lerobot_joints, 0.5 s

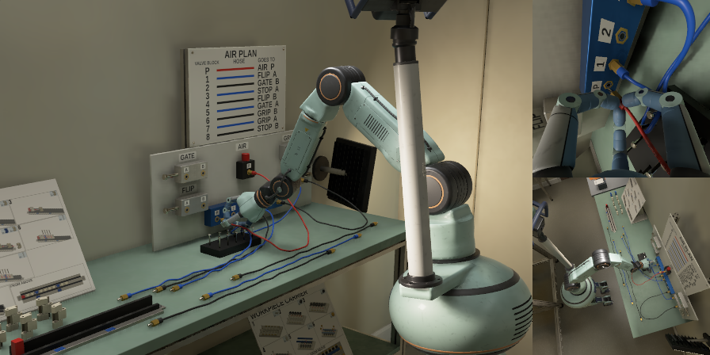R joints 1 39 107 161 30 29, 662 30 58, 81 15 -57, -59 21 -78, 8, tips 0 -11 131, 11 4 133, -12 4 133. Torso joints 275. Base. Camera -790 1548 659, 63 -74 -21, -76 -65 1
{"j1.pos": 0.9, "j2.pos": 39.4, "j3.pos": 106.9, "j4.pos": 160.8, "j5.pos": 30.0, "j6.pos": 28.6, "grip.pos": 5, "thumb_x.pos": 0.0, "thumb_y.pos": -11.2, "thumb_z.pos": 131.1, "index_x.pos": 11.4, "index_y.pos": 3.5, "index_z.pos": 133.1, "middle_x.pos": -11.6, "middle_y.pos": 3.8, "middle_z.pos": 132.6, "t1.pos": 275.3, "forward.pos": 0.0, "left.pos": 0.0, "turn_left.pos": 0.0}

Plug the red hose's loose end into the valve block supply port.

{"j1.pos": 0.8, "j2.pos": 40.1, "j3.pos": 106.0, "j4.pos": 160.5, "j5.pos": 30.1, "j6.pos": 28.9, "grip.pos": 0, "thumb_x.pos": 0.0, "thumb_y.pos": -4.3, "thumb_z.pos": 126.9, "index_x.pos": -3.6, "index_y.pos": -2.4, "index_z.pos": 122.0, "middle_x.pos": 3.3, "middle_y.pos": -2.2, "middle_z.pos": 122.6, "t1.pos": 275.3, "forward.pos": 0.0, "left.pos": 0.0, "turn_left.pos": 0.0}
